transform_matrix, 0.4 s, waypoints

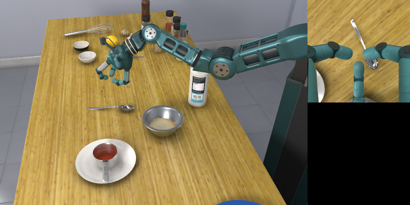R 317 -656 1050, 13 -44 -89, -87 38 -31, 19, tips 0 -20 135, 14 8 135, -14 8 135. Camera 1088 90 1749, -65 -46 -61, -58 82 0
matrix: -0.476 -0.870 0.127 0.317 -0.815 0.383 -0.436 -0.656 0.331 -0.311 -0.891 1.050; gripper: 0.019; thumb: 0.000 -0.020 0.135; index: 0.014 0.008 0.135; middle: -0.014 0.008 0.135

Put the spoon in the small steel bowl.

matrix: -0.477 -0.870 0.126 0.317 -0.815 0.383 -0.436 -0.656 0.331 -0.310 -0.891 0.953; gripper: 0.022; thumb: 0.000 -0.020 0.136; index: 0.017 0.010 0.136; middle: -0.017 0.009 0.136
